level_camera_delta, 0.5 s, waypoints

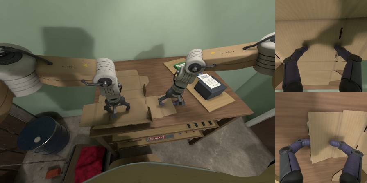R 179 538 339, -14 99 -3, -98 -14 -13, 44, tips 0 -31 130, 0 30 130. L -107 523 295, -1 99 14, -99 1 -14, 76, tips 0 46 146, 0 -46 147. Base. Head -9 50. Camera 541, 0 77 64, 100 0 0

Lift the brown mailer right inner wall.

R460460500501500500501t500500500i500501500 L501512499500500501507t500498501i500490501 B500500500 E501500
